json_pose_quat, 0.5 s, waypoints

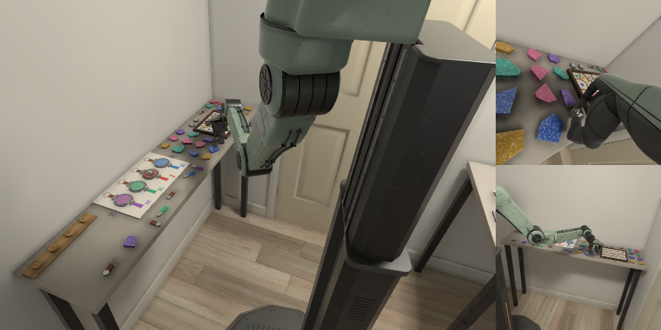R 408 -636 22, 3 -6 -100, 53 -84 7, 13, tips 23 33 129, 23 77 131, 8 53 76, -13 51 68. Base. Camera 79 523 787, 13 -79 -60, -98 -18 3
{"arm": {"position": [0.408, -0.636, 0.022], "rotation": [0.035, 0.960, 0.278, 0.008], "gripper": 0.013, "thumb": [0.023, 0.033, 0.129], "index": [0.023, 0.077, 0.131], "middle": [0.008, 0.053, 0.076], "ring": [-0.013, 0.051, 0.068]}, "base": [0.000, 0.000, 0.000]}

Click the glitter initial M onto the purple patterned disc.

{"arm": {"position": [0.453, -0.547, 0.042], "rotation": [0.033, 0.908, 0.416, 0.013], "gripper": 0.000, "thumb": [0.023, 0.040, 0.126], "index": [0.025, 0.065, 0.126]}}
